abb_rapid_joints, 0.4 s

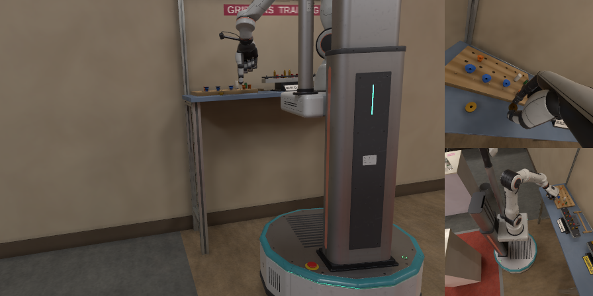R joints -51 1 127 -64 50 82, 447 308 923, 2 0 -100, 99 -15 2, 5, tips 31 46 178, 31 88 181, 8 57 91, -14 53 84, -30 53 78. Torso joints 456. Base. Camera -1203 552 934, 97 -7 -21, -9 -100 -5
MoveAbsJ [-50.9,0.5,126.9,-63.7,50.0,81.8], vmax, fine, tool0;
g_MoveTo 5.2;
Set_thumb [30.9,45.9,178.3];
Set_index [31.4,88.0,181.4];
Set_middle [7.5,56.7,90.7];
Set_ring [-13.6,53.4,83.6];
Set_little [-30.1,53.1,77.7];
Set_torso [456.4];
Set_base [0.0,0.0,0.0];

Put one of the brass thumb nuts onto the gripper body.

MoveAbsJ [-39.8,-8.3,128.1,-48.9,39.1,52.7], vmax, fine, tool0;
g_MoveTo 0.0;
Set_thumb [30.9,53.7,176.4];
Set_index [30.6,79.4,179.3];
Set_middle [7.5,56.7,90.6];
Set_ring [-14.4,52.6,84.3];
Set_little [-29.1,52.8,78.1];
